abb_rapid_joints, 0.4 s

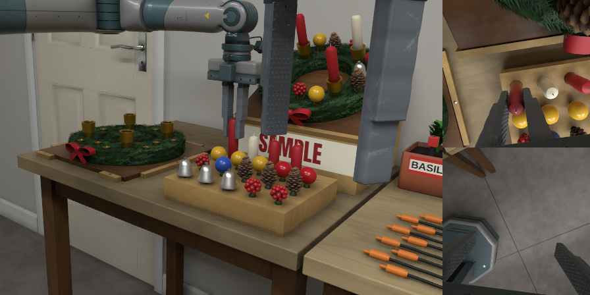R joints -19 124 26 120 -60 77 -140, 456 -393 269, 0 0 -100, 0 -100 0, 128. L joints 92 39 -91 87 -88 89 -100, 677 250 111, 0 -1 -100, 52 -85 1, 22. Torso joints 616. Base. Camera 244 -697 358, 38 89 -26, 92 -38 4
T_ROB_R: MoveAbsJ [-19.0,124.4,25.6,120.2,-60.2,76.5,-139.9], vmax, fine, tool0;
T_ROB_R: g_MoveTo 128.0;
T_ROB_L: MoveAbsJ [91.9,38.8,-91.4,87.3,-88.5,89.3,-100.2], vmax, fine, tool0;
T_ROB_L: g_MoveTo 22.5;
Set_torso [615.7];
Set_base [0.0,0.0,0.0];

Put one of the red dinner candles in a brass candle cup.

T_ROB_R: MoveAbsJ [-19.0,124.4,25.6,120.4,-60.3,76.4,-139.8], vmax, fine, tool0;
T_ROB_L: MoveAbsJ [96.7,46.4,-90.8,91.8,-85.2,93.4,-102.6], vmax, fine, tool0;
T_ROB_L: g_MoveTo 0.3;
Set_torso [616.6];
Set_base [0.0,0.1,0.0];
